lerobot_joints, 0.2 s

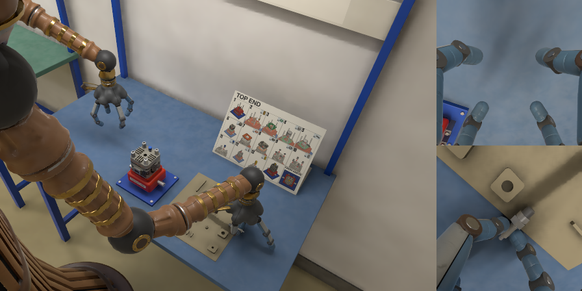R joints 35 17 -38 71 10 -84 -19, 636 -314 21, 0 0 -100, 94 33 0, 7, tips 0 -13 179, 134 0 167, 0 14 179, -134 0 167. L joints 73 70 -129 103 57 -60 -43, 499 396 115, 0 0 -100, -1 100 0, 101, tips 0 60 179, 61 0 179, 0 -60 179, -60 0 179. Torso joints 692. Base. Camera 73 -745 1108, 49 52 -69, 78 -62 9
{"right_j1.pos": 35.3, "right_j2.pos": 16.9, "right_j3.pos": -38.3, "right_j4.pos": 70.8, "right_j5.pos": 10.4, "right_j6.pos": -84.4, "right_j7.pos": -18.8, "right_grip.pos": 4, "right_thumb_x.pos": 0.0, "right_thumb_y.pos": -13.2, "right_thumb_z.pos": 179.0, "right_index_x.pos": 133.8, "right_index_y.pos": -0.2, "right_index_z.pos": 166.8, "right_middle_x.pos": -0.1, "right_middle_y.pos": 13.7, "right_middle_z.pos": 179.1, "right_ring_x.pos": -133.8, "right_ring_y.pos": -0.2, "right_ring_z.pos": 166.6, "left_j1.pos": 72.6, "left_j2.pos": 69.7, "left_j3.pos": -129.2, "left_j4.pos": 102.9, "left_j5.pos": 57.0, "left_j6.pos": -60.0, "left_j7.pos": -42.7, "left_grip.pos": 52, "left_thumb_x.pos": 0.0, "left_thumb_y.pos": 60.3, "left_thumb_z.pos": 178.6, "left_index_x.pos": 60.6, "left_index_y.pos": 0.5, "left_index_z.pos": 179.0, "left_middle_x.pos": -0.2, "left_middle_y.pos": -60.3, "left_middle_z.pos": 178.6, "left_ring_x.pos": -60.4, "left_ring_y.pos": 0.4, "left_ring_z.pos": 178.8, "t1.pos": 691.9, "forward.pos": 0.0, "left.pos": 0.0, "turn_left.pos": 0.0}

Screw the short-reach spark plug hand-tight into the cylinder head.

{"right_j1.pos": 35.2, "right_j2.pos": 17.1, "right_j3.pos": -38.3, "right_j4.pos": 70.2, "right_j5.pos": 10.6, "right_j6.pos": -83.9, "right_j7.pos": -18.9, "right_grip.pos": 0, "right_thumb_x.pos": 0.0, "right_thumb_y.pos": -10.2, "right_thumb_z.pos": 177.5, "right_index_x.pos": 134.2, "right_index_y.pos": -0.2, "right_index_z.pos": 166.1, "right_middle_x.pos": -0.7, "right_middle_y.pos": 9.8, "right_middle_z.pos": 177.5, "right_ring_x.pos": -133.9, "right_ring_y.pos": -0.2, "right_ring_z.pos": 166.5, "left_j1.pos": 72.6, "left_j2.pos": 69.7, "left_j3.pos": -129.2, "left_j4.pos": 102.9, "left_j5.pos": 57.0, "left_j6.pos": -60.0, "left_j7.pos": -42.7, "left_grip.pos": 52, "left_thumb_x.pos": 0.0, "left_thumb_y.pos": 60.4, "left_thumb_z.pos": 178.6, "left_index_x.pos": 61.5, "left_index_y.pos": 0.5, "left_index_z.pos": 179.0, "left_middle_x.pos": -0.2, "left_middle_y.pos": -60.0, "left_middle_z.pos": 178.6, "left_ring_x.pos": -60.5, "left_ring_y.pos": 0.4, "left_ring_z.pos": 178.7, "t1.pos": 691.9, "forward.pos": 0.0, "left.pos": -0.1, "turn_left.pos": 0.0}
